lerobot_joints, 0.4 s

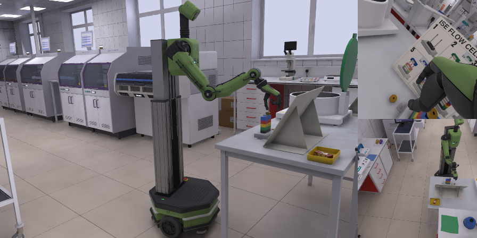R joints 35 -3 84 -82 -5, 652 -123 143, 0 0 -100, 100 10 0, 26, tips 15 18 124, 15 75 125, 7 44 74, -10 40 66. Torso joints 745. Base. Camera 924 -1802 456, -45 87 -22, 89 46 -4
{"j1.pos": 34.8, "j2.pos": -3.1, "j3.pos": 84.4, "j4.pos": -82.4, "j5.pos": -4.6, "grip.pos": 27, "thumb_x.pos": 14.9, "thumb_y.pos": 18.3, "thumb_z.pos": 124.1, "index_x.pos": 15.2, "index_y.pos": 75.2, "index_z.pos": 125.5, "middle_x.pos": 6.6, "middle_y.pos": 43.7, "middle_z.pos": 73.9, "ring_x.pos": -9.8, "ring_y.pos": 40.3, "ring_z.pos": 65.8, "t1.pos": 744.7, "forward.pos": 0.0, "left.pos": 0.0, "turn_left.pos": 0.0}

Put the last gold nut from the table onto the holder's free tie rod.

{"j1.pos": 31.9, "j2.pos": -4.8, "j3.pos": 73.8, "j4.pos": -68.7, "j5.pos": -6.8, "grip.pos": 28, "thumb_x.pos": 15.6, "thumb_y.pos": 18.4, "thumb_z.pos": 124.1, "index_x.pos": 15.2, "index_y.pos": 74.9, "index_z.pos": 124.8, "middle_x.pos": 6.5, "middle_y.pos": 43.7, "middle_z.pos": 74.0, "ring_x.pos": -9.8, "ring_y.pos": 40.3, "ring_z.pos": 65.9, "t1.pos": 744.7, "forward.pos": 0.1, "left.pos": 0.0, "turn_left.pos": 0.0}
